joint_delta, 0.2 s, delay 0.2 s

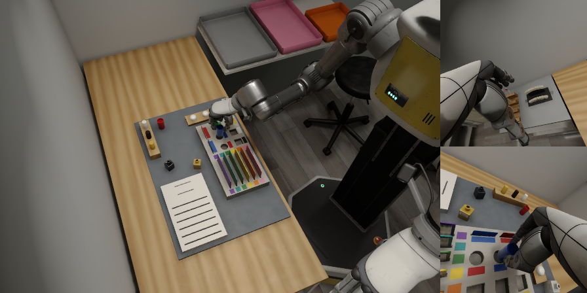R joints -11 21 -2 120 -10 -83 53, 437 -462 99, 2 -3 -100, 70 -72 3, 13, tips 15 28 134, 17 66 136, 7 49 67, -12 46 60. L joints 72 58 -36 117 66 -103 62, 648 223 557, 0 0 -100, -100 0 0, 104, tips 9 10 133, 25 -112 135, 7 -113 135, -11 -113 131. Torso joints 868. Base. Camera 920 198 1156, -34 -46 -82, -81 59 0

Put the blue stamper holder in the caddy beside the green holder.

R500497500496495502503487t501516496i502485495m500499500 B500500500
